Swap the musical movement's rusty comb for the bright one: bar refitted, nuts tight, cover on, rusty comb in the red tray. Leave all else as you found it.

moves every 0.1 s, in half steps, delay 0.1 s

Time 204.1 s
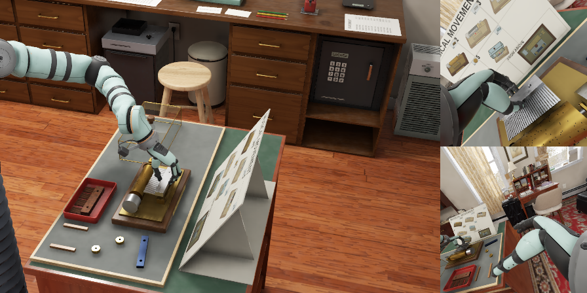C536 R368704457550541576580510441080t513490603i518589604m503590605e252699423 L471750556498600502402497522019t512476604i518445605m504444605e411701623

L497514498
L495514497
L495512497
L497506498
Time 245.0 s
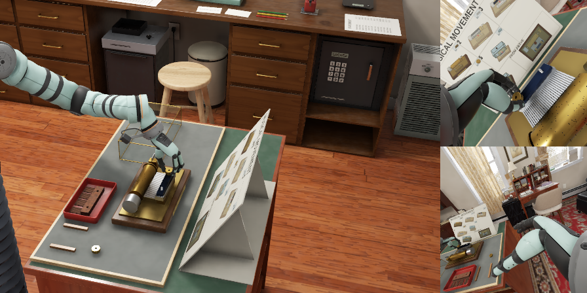C536 R368704457550541576580510441080t513490603i518589604m503590605e252699423 L472749565500600501412500547015t513475604i519447606m503447606e398724620

L498500499500598500500
L498500499500600500500e539474474
L497500501499600502500
L498500499499600502500
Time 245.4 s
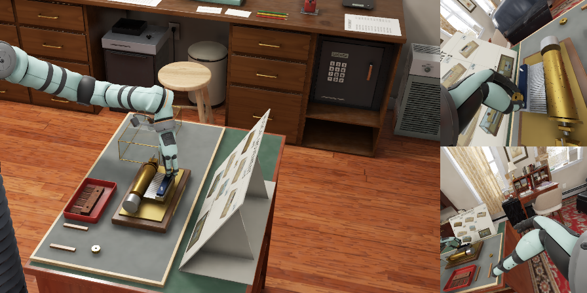C536 R368704457550541576580510441080t513490603i518589604m503590605e252699423 L472749566501600501468499595016t512475605i519447606m503447606e404717620

L498500499500600500500
L496498499501598498500
L494498498503598499500
L493498500503592499500
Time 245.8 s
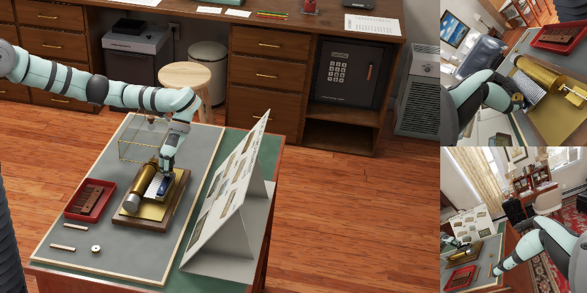C536 R368704457550541576580510441080t513490603i518589604m503590605e252699423 L472749566501600499543500590016t512475605i519448606m503447605e415709607

L491496499503556499500
L491496499503520499500
hold
hold
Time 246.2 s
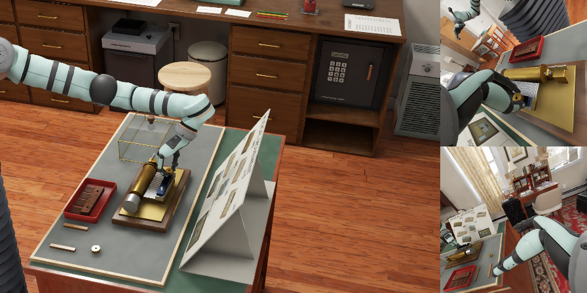C536 R368704456550541576580510441080t513490603i518589604m503590605e252699423 L473749566500600499578500563016t513476605i519448606m503448605e421702595

L491496499501496498500t501490497i499507498m500503498
L493496500501488498500t500497499i500502499m500501499
L494496498500450500500t500501500i500499500m500499500
L496494499500410500500t500501500i500499500m500499500e464542572
